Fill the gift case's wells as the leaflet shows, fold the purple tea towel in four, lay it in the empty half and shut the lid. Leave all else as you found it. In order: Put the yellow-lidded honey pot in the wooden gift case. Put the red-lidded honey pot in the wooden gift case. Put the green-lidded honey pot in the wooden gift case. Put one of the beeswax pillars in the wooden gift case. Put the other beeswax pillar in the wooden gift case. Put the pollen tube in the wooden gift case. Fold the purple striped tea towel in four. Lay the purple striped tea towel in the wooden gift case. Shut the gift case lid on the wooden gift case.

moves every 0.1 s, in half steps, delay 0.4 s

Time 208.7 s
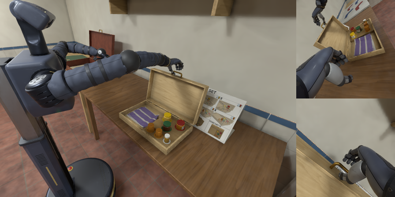C531 R551584493546585525555451567035t515522624i521571625m504572625r487572622l472574609e481539394 L435608523516598493411518542041t515481625i521425626m504425625r487424622l472422609e328556546

Rt500505500i500495500m500495500l500495500
Ri500495500r500495500l500495500
Rt500504500i500495500m500495500r500495500l500495500
Rt500504500i500495500m500495500r500495500l500495500
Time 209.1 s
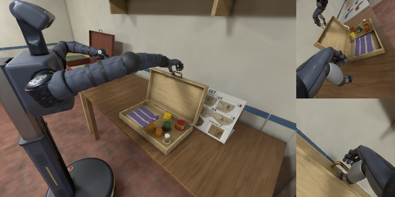C531 R551585493546585525555450567034t515522624i521571625m504572625r487572622l472574609e481541394 L435608523516598492411518542041t515481625i521425626m504425625r487424622l472422609e328556546

Rt500504500i500495500m500495500r500495500l500494500
Rt500504500i500495500m500495500r500495500l500494500
Rt500504500i500495500m500495500r500495500l500494500
Rt500504500i500495500m500495500r500494500l501494500
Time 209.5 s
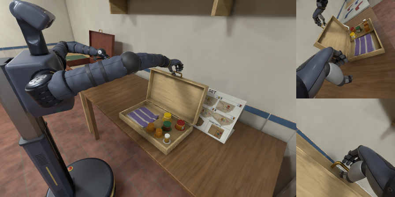C531 R551585493546585525555451567022t515528624i521565625m504565625r487565622l472567609e481541394 L435608523516598492411518542041t515481625i521425626m504425625r487424622l472422609e328556546

Rt500504500i500495500m500495500r500494500l501494500
R500500500t500504500i500494500m500495500r500494500l500494500
Ri500498500m500495500r500495500
Rt500505498i500497498m500499499l500497500
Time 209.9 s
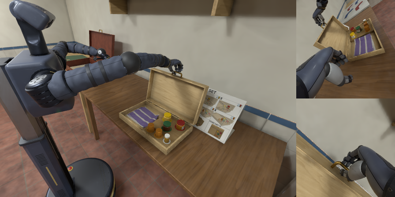C531 R551585493546585525555451567012t515532624i521559626m504560625r487559622l472561609e481541394 L435608523516598492411518542041t515481625i521425626m504425625r487424622l472422609e328556546

Rt501511496i499494497m500498498r500497499
Rt501517493i499491496m501497497r501496498
Rt501517494
R498498499502502501500m500496498l500499500
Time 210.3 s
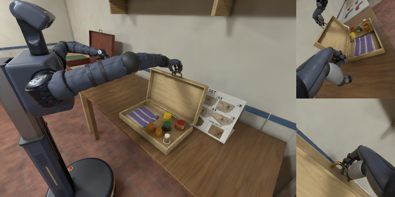C531 R551584494546585525555450567006t515535625i521555626m504555626r487553622l472553610e481541394 L435608523516598492411518542041t515481625i521425626m504425625r487424622l472422609e328556546

R500500500
R501504498e504512495
R488502487e511512472
R472496469
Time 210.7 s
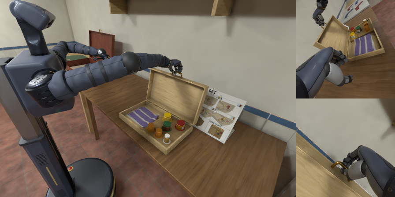C531 R552585494546585525555451567003t516537624i521554625m504555625r487553622l472552610e481541394 L435608523516598492411518542041t515481625i521425626m504425625r487424622l472422609e328556546

R451494450
R436488435503500499500t501512496m501496499r501493497
R428488428t501509497i500493498
R425496424m500498500e502488410
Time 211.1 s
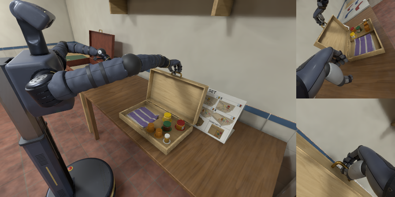C531 R550585492547585525555450567001t515538624i521554625m504555625r487554623l472551610e482542392 L435608523516598492411518542041t515481625i521425626m504425625r487424622l472422609e328556546

R425506424500500500500t500511496i499493497l500499500e497490417
R424514426500500500500i499493497e496500420
R426522427500500500500t500512496e494510424
R428528428r501494497e493516428
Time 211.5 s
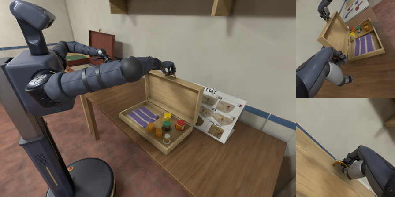C531 R536584478547584526555449566000t516541623i521552624m504551624r487553622l472551610e485540373 L435608523516598492411518542041t515481625i521425626m504425625r487424622l472422609e328556546

R429536430500500500500m500498499e491522436
R430542433i499493498l500499500e491528442
R432550433502500501500e490534444
R437556438i499492497e491538449
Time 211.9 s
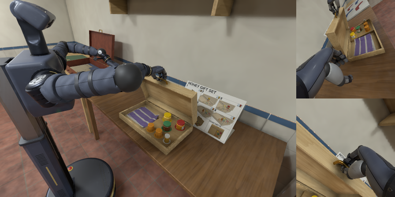C531 R520588462548584527554448566000t516541623i521551624m504551624r487552622l472550610e484541355 L435608523516598492411518542041t515481625i521425626m504425625r487424622l472422609e328556546

R440562441501500498500t500513495i500492497e491542458
R445566445501500498500e490548466
R452562454e491548475
R459558462500500500500m501498499e493542480
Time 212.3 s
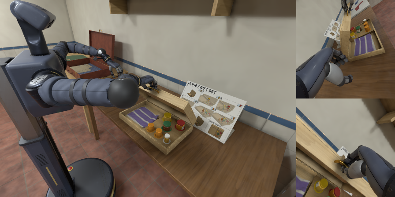C531 R505599447548583528553447566000t516541624i520551625m504550624r487552622l472550610e482548342 L435608523516598492411518542041t515481625i521425626m504425625r487424622l472422609e328557546

R466556467501500498500e492536484
R469556470e494538489
R470558473500500500500e494538493
R472562473502498501500e488546487
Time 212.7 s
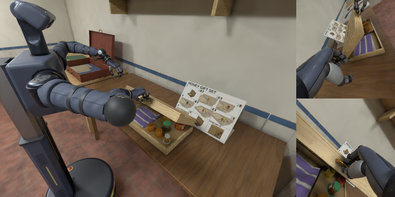C531 R494613437549582529553446565000t516541623i521551625m504550624r487552622l472549610e481558334 L435608523516598492411518542041t515481625i521425626m504425625r487424622l472422609e328557546

R475562477503498499500i499492497e484554485
R477564478l501499499
R480566481i499491496
R481568484500500500500
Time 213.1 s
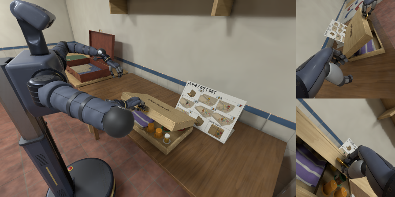C531 R489626431550581530552444565000t516541623i521551625m505550623r487552622l472549610e479567331 L435608523516598492411518542041t515481625i521425626m504425625r487424622l472422609e328556546

R483566484501500498500e486550498
R486564488
R489550491500500500500
R491534494l500501500
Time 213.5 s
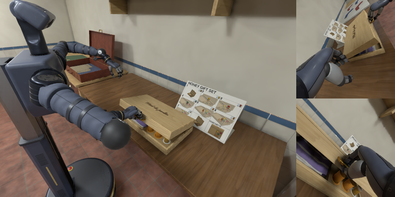C531 R484640427551580531551443565000t515541623i521550625m505549623r487552622l472549609e476577329 L435608523516598492411518542041t515481625i521425626m504425625r487424622l472422609e328556546

R493522495
R495514496t501513496
R495512496
R495510496
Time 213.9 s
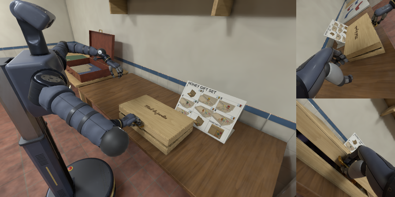C531 R483652425552579532550442564000t515541623i522550625m505549623r487552622l472549609e474586330 L435608523516598492411518542041t515481625i521425626m504425625r487424622l472422609e328556546

R495510496500500500500i498490496
R496510498
R496510498
R497510497t502513495
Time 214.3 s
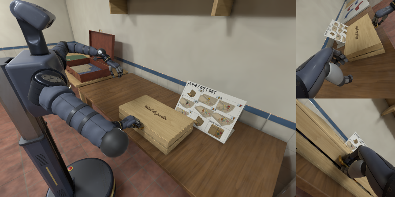C531 R482654425552579532550442564000t515541624i522550625m505549623r487552622l472550609e474588330 L435608523516598492411518542041t515481625i521425626m504425625r487424622l472422609e328556546

R497508497
hold
hold
R495504496t501506498i500494498m500499500r500497499
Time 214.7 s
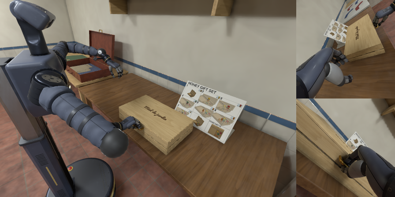C531 R482656425552579532550441564000t515541624i520551625m505550623r487552622l472550609e474589331 L435608523516598492411518542041t515481625i521425626m504425625r487424622l472422609e328556546

Rt499500500i500499500m500499500r500499500
R494506493t500498500i500501500m500501500r500501500l500502500
R492504493t500497500i500502500m500503500r500503500
R487492490t500496500i500503499m500504499r500504500l500505500
R480478485t500492500i500510500m500507499r501508499l500512500e498488488
R475464481t500493500i500511499m500509499r500507498l500510500e496480477
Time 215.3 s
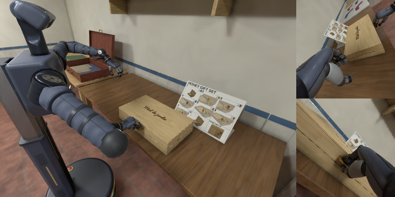C531 R482656424552579532550441564000t515540624i520553626m505550624r487553622l472550609e473589331 L435608523516598492411518542041t515481625i521425626m504425625r487424622l472422609e328556546

R476456475t500497500i501503498m500503499r501504499l500507500
R496450468t500491501i501507499m500510501r500508500l500510501e474472446
R516448461t500487500i501509500m499512500r500510500l500514500e464458429
R528444453499500502500m499510500r500510500l500511500
